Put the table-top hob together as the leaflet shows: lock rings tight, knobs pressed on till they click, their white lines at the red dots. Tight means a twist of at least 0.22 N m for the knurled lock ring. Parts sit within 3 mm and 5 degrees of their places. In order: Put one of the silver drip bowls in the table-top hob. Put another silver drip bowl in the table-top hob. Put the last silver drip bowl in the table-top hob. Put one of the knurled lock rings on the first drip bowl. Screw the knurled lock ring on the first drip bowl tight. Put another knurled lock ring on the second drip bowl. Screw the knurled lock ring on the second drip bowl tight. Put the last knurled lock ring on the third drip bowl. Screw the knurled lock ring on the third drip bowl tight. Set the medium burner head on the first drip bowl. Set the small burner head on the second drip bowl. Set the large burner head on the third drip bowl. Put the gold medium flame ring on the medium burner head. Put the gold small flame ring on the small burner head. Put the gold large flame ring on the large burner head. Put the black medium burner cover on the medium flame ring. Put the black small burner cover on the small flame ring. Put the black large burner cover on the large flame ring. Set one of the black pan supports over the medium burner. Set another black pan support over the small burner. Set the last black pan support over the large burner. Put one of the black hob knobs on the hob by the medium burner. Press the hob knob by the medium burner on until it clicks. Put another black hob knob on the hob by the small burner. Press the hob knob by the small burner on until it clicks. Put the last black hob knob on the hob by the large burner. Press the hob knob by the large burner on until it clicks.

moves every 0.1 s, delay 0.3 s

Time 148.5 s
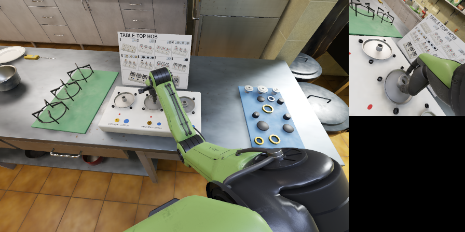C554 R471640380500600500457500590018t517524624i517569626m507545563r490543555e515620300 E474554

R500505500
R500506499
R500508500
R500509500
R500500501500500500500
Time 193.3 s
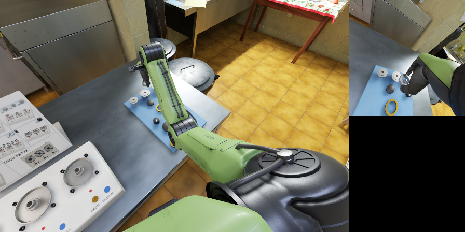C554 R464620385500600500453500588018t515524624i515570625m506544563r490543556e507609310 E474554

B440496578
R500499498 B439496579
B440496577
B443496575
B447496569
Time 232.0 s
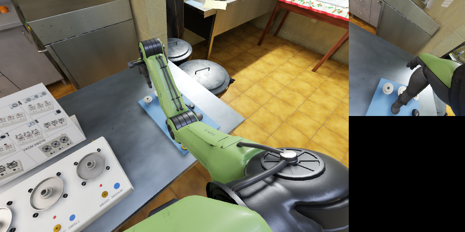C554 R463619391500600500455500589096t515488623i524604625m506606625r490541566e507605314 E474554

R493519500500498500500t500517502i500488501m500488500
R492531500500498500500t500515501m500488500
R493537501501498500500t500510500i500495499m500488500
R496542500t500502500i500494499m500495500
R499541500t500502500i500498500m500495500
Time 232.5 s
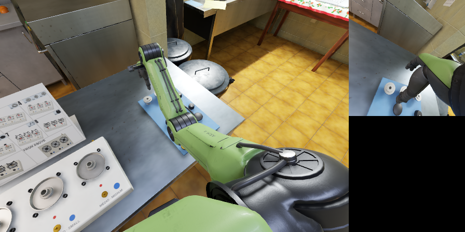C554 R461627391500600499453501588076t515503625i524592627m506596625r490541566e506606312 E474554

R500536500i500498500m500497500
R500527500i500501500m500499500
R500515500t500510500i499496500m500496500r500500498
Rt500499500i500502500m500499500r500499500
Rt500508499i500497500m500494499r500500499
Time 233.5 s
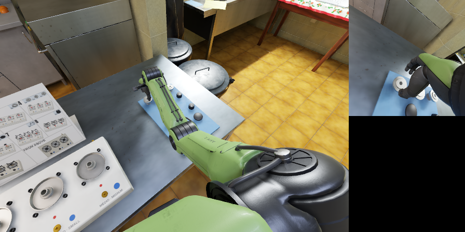C554 R460648392500600500452500588062t515509625i524586626m506586625r490540566e508611308 E474554

R500501500
R499509500
R499518500
R499522499499500500500
R499520500
R499512500
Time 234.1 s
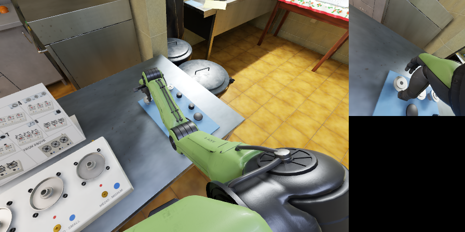C554 R460651392500600500452500588064t515507624i524586625m506587625r490540566e508611308 E474554

hold
hold
hold
Rt500510501i500491501m500492500
Rt500513501i500487501m500488500
Rt500512500i500488500m500488500
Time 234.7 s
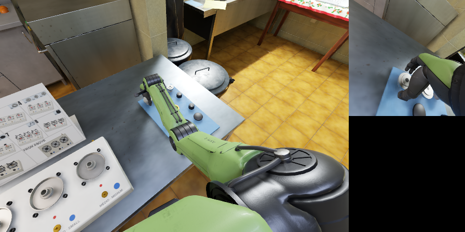C554 R459657392500600499452500588065t515507624i524586625m506587625r490540566e508612307 E474554

Rt500501500i500487500m500488500
Rt500504499i500496499m500497499
Rt501519496i499492498m500494497r500500498
Rt503534491i498488496m500490495r500500497
Rt503536490i498484496m500486495
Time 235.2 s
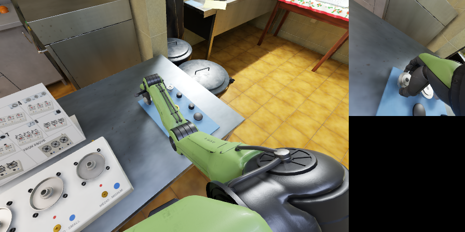C554 R459657392500600500452500588045t515514625i524573626m506574626r490540566e508612307 E474554

R500493500t503535490i498481496m500483495r500500497
R500481500i498480495r500500497
R500467500
R500455500i497481495r500501497
R500448500
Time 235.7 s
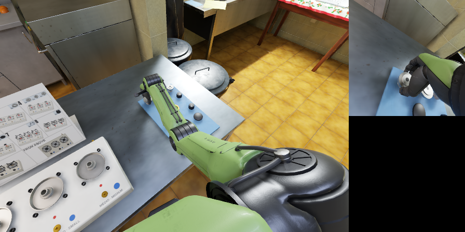C554 R460655391500600499452501588042t515518624i524574626m506575625r490540562e508611307 E474554

R500445500
R499448501t504535489r500501498
R499455501
R500469500
R500486500r500501498
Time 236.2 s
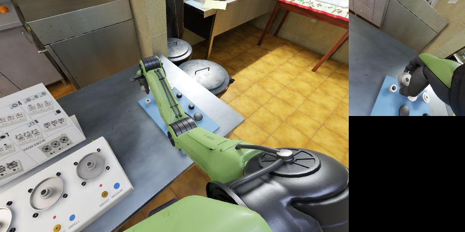C554 R460630392500600500452500588042t515517624i524573625m506574625r490541558e506606312 E474554

hold
hold
R500500500
hold
B498500503
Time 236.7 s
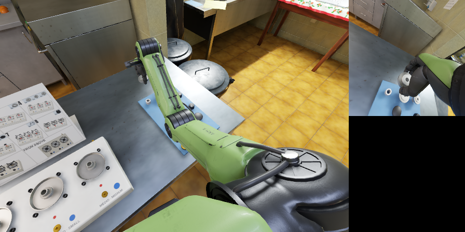C554 R459619392500600499452501588042t516518624i524574626m506574625r490543555e504603314 E474554

B491500513
B480500527
R499498497 B470499539
B462498550
R500497497 B455498560
R500499499 B449497567
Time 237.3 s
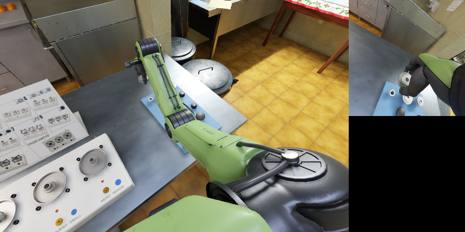C554 R460620391500600499452501588042t516518624i524574626m506574625r490543555e504603311 E474554

B446497573
R500499499 B445496575
B446496574
B448497571
B453497563
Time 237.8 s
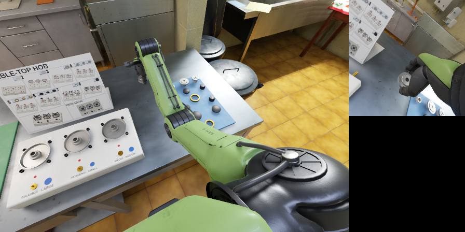C554 R459619392500600499452501588042t516518624i524574626m506574625r490543555e503603312 E474554

B460498555
B468498543
R500501502500500500500 B478499530
B488499516
R502502502
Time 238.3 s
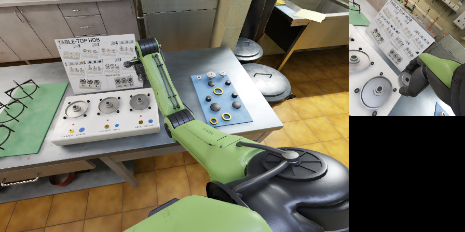C554 R459619392500600500452500588042t516518624i524574626m506574625r490543555e503603314 E474554

R501502502
hold
hold
hold
hold
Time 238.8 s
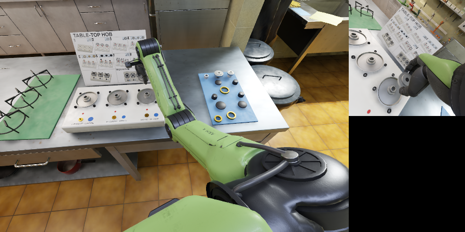C554 R460620392500600500452500588042t516518624i524574626m506574625r490543555e504603314 E474554

hold
hold
R500508499 B500500500
R500517499
R500526498
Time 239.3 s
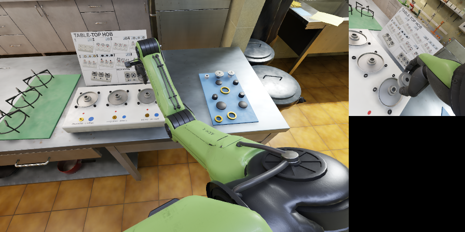C554 R460619392500600500452500588042t516518624i524574626m506574625r490543555e504603314 E474554

R500529499
R500529499
R500523499501500500500
R501513499
hold
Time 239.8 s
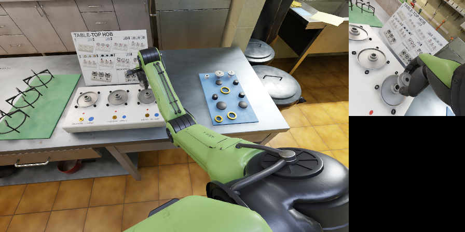C554 R460631391500600499452500588042t516518624i524574626m506574625r490543555e506608311 E474554

hold
hold
hold
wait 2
R500501500
R501503500
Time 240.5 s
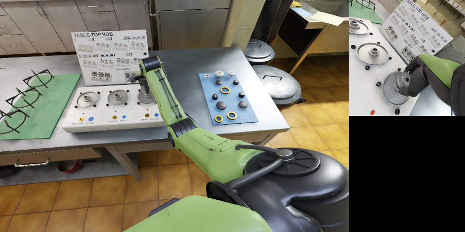C554 R460636391500600500452500588042t516518624i524574626m506574625r490543555e507609310 E474554

R501504500
R501505500
R500505500
R500505500
R500505500
R500507500
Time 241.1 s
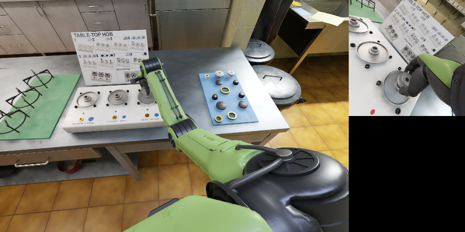C554 R460638391500600500452500588042t516518624i524574626m506574625r490543555e507610309 E474554

R499506500
R499505500
R499505499
R500505499
R499504500
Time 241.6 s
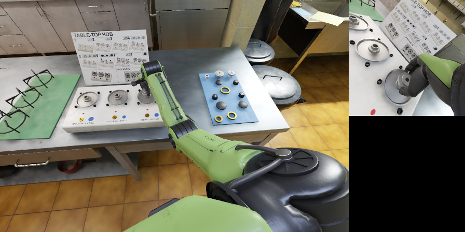C554 R460641391500600500452500588042t516518624i524574625m506574625r490543555e507610309 E474554

R499503500
hold
hold
Rt501518497i499490498m500492498
Rt500499500i500499500m500499500
Rt500499500i500501500m500501500
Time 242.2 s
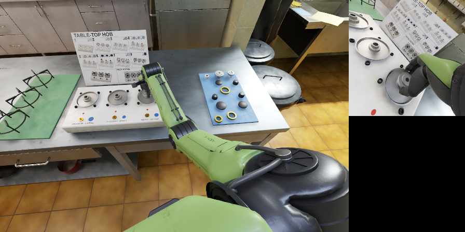C554 R460642391500600500452500588042t515518624i524574625m506574625r490543555e507611309 E474554

Rt500498500i500503500m500503500
Rt501497500i500504500m500504500
Rt501493500i500508500m500508500r500499503
Rt500492500i500509500m500509500r500498506
Rt500495500m500506500r500498508
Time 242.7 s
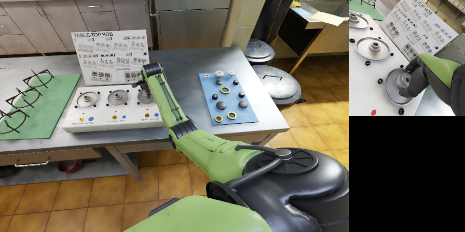C554 R460643391500600500452500588047t515514624i524576626m506577625r490543555e508611308 E474554

Rr500498506
Rt500501500r500499504
R500493500r500500503
R500482500
R500469500
